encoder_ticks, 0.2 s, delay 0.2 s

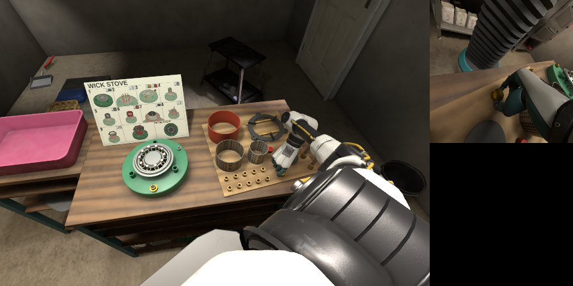R joints 1 52 55 85 -95 -133, 209 -546 27, 1 0 -100, -19 98 0, 14, tips 15 27 124, 15 68 125, 7 45 63, -10 42 56, -22 42 51. Torso joints 459. Base. Head -39 52. Camera 49 -54 775, 49 -38 -79, -62 -78 0
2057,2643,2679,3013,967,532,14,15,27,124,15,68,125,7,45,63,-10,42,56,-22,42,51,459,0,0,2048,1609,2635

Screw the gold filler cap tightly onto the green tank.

2020,2671,2746,3057,975,577,1,16,39,121,17,55,122,7,45,63,-11,43,55,-21,41,51,459,0,0,2048,1610,2635
